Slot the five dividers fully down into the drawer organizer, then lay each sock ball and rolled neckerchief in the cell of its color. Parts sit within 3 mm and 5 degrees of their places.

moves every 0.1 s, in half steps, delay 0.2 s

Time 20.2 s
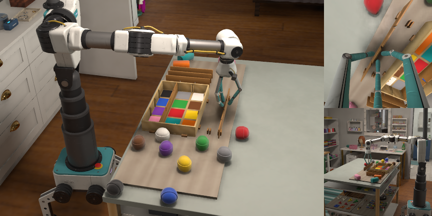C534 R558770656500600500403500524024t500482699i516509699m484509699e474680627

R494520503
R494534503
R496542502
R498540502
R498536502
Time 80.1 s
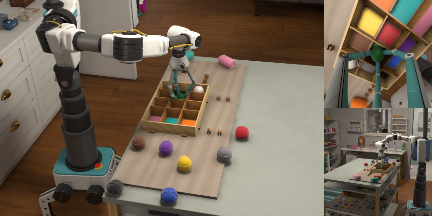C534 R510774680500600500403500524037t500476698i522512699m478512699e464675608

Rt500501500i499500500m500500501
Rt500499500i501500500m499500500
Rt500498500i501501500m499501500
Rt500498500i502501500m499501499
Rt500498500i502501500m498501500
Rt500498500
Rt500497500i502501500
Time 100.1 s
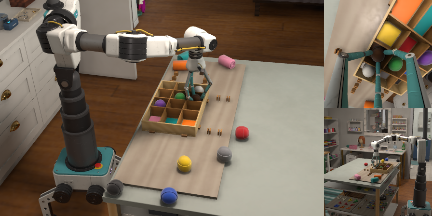C534 R528774675500600500403500524040t500474699i524514699m478513699e468677613

Rt500497500m498501500
Ri501500500m498501500
R498488502m497501501
R500468502
R504450482500494500500t500498501
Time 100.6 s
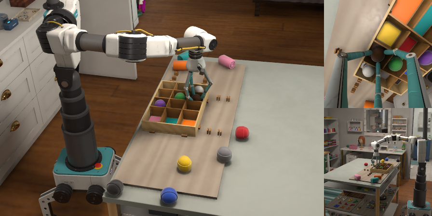C534 R528774675500600500403500524043t500473698i525514699m477514698e468677613

R513440447500484500500
R520448409500472500500i501501500
R526466382500462500500
R529484370500458500500t500499500e464502449
R532494366500456500500
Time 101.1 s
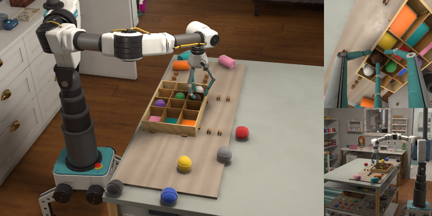C534 R530765668500600500401500517047t500470699i525515699m474515699e465674609

R532496366500456500500
R530498366498456500500
R530498364498456500500
R530498366498456498500
R530496366498456498500
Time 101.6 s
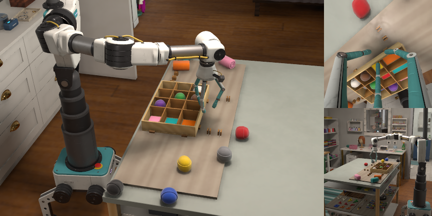C534 R537763636500600501402500482048t500469699i526515699m474515699e458676599

R532496366498456498500
R532496366498456500500
R531498368498456500500
R529502372498458500500
R527508378498460498500
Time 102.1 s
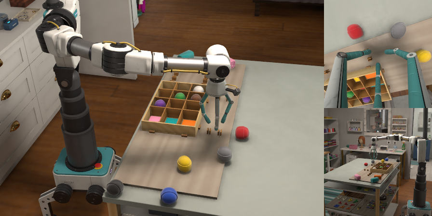C534 R544763607500600501413500451048t500469699i526515699m474515699e455680596

R521518399498466498500
R512530431498476498500
R505528462498486500500
R501518484
R498504498
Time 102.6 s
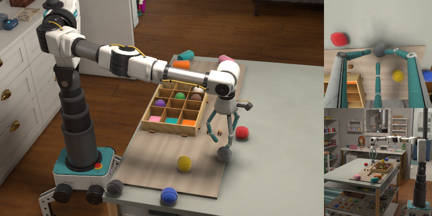C534 R549766585500600501427500432048t500469699i526515699m474515699e461686602

hold
hold
hold
hold
hold
R494496505
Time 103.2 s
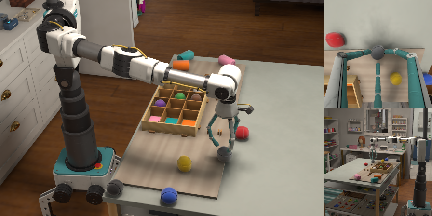C534 R550769583500600500429500430048t500469699i526515699m474515699e463688605

hold
hold
hold
R492508503
R490520505500498498500
R490530505
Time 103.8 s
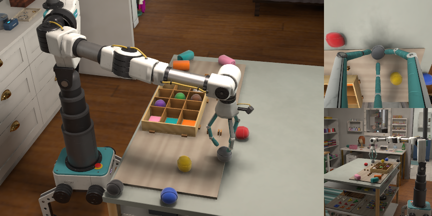C534 R550769583500600500428500430048t500469699i526515699m474515699e462688604

R494530503
R496520504
hold
hold
hold
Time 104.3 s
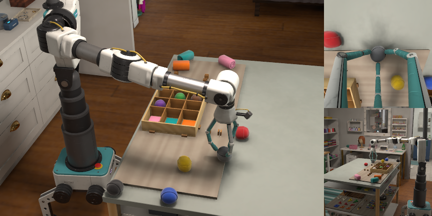C534 R549775583500600500429500429048t500469699i526515699m474515699e461691603

Rt500502500i499499500m502499500
Rt500504500i497498500m504498500
Rt500504500
Rt500504500i497498500m504498500
Rt500504500i501501500m499500500
Rt500503499i496498499m504497499
Rt500506498i490494498m510494497
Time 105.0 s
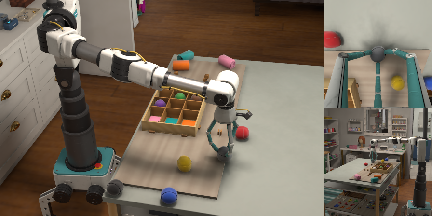C534 R549775583500600500429500429043t500473699i525514699m476514699e461691603

Rt500509497i485491496m516491495
Rm514492496
R496494504
R496492504t500509498m513494496
R496488504
R494482503
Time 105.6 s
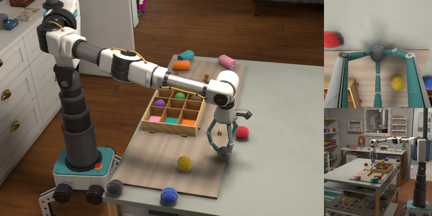C534 R549775583500600500429500429038t500475698i523513699m478512699e461691603

R494468503
R494452505
R493424515500504500500
R487406529500508500500
R477416562500516500500
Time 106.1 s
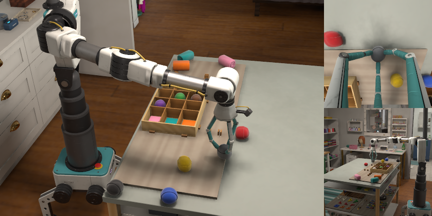C534 R549771583500600500429500429038t500476698i523513699m479513699e461688602

R466442593500522502500e471454469
R460470617500528502500
R459486627500532502500
R457496629502532500500
R457498629502534500500
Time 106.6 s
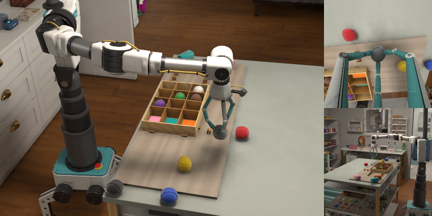C534 R545757597500600500421500438037t500476698i523513699m479513699e455678595

R457498629502534500500i487494496m512493496
R459496631502534500500
R459496631502532502500
R459496629502532502500e518486522
R459496629500532502500
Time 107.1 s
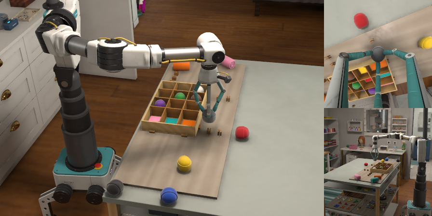C534 R537757624501600500408500460037t500476698i522513699m479513699e452674593

R459498627500534500500
R459498629500532500500
R457498627502532500500
R457496629502532500500
R457496629502534500500
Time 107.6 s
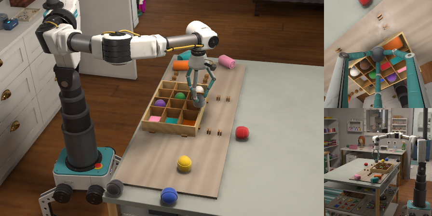C534 R528757651500600500401500483037t500476698i522513699m479512699e457671599

R459496629500534500500e537486557
R459498629500534502500e536486565
R459500627500532502500
R459504621502530500500
R470510596502524500500
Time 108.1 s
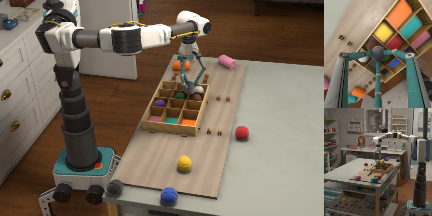C534 R520756679500600500400500507037t500476698i522513699m479512699e465668611

R478516566502516500500
R487514535
R493506515500504500500
hold
R498498502
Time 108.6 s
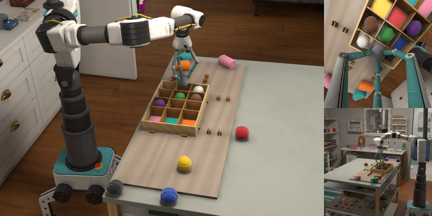C534 R514759698500600500403500523037t500476698i522513699m479512699e470668622

hold
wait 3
R500500500
hold
hold
R500498500t500507498m513494497
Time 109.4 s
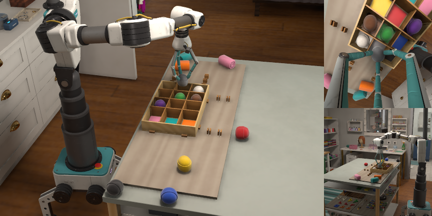C534 R514759698500600500403500524037t500476698i522513699m479512699e471668622

hold
hold
hold
R498512504
R498530504
R498550504
